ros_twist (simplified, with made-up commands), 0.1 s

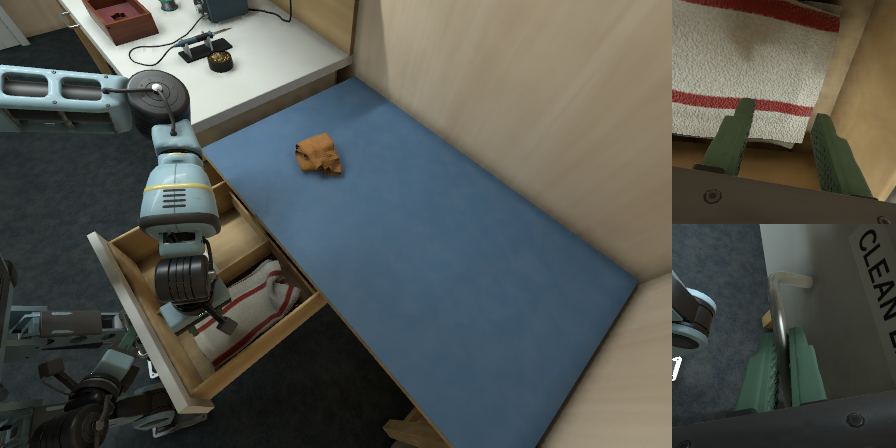R 165 -11 720, 18 81 -55, 74 26 62, 10. L 325 -50 750, -14 -4 -99, -93 -33 15, 44. Base. Camera 487 -290 1426, 24 47 -85, 93 -37 6

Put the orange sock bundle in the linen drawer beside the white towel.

right_twist: {linear: {x: 0.000, y: 0.000, z: 0.000}, angular: {x: 0.00, y: 0.00, z: 0.00}}
right_gripper: {position: 0.000}
left_twist: {linear: {x: 0.004, y: 0.021, z: 0.212}, angular: {x: 0.02, y: -0.08, z: 0.00}}
left_gripper: {position: 0.056}
cmd_vel: {linear: {x: 0.000, y: 0.000}, angular: {z: 0.00}}
